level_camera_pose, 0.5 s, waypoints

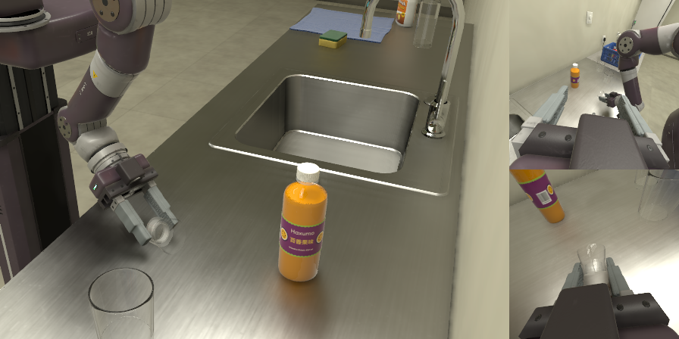R -136 551 727, 61 58 -54, -66 0 -75, 45. L -75 229 1032, 13 29 -95, -99 1 -13, 94. Camera 578, 2 51 86, 100 -4 0
R466638432561558446434500425045 L481557508513529405401501487094

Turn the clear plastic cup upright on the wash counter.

R467634432550575457435499424043
